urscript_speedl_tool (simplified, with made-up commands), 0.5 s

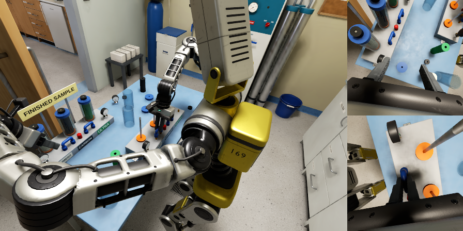R -22 617 609, -11 97 -21, -89 0 46, 11. L -391 493 388, 15 88 45, 95 0 -31, 72. Base. Camera 717, 5 66 75, 100 -8 0

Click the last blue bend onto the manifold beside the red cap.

right: speedl(in_tool([-0.004, 0.000, 0.018, 0.00, 0.00, 0.00]), a=5)
right: rq_move(255)
left: speedl(in_tool([0.000, 0.000, 0.000, 0.00, 0.00, 0.00]), a=5)
left: rq_move(88)
set_base([0.000, 0.000, 0.000])
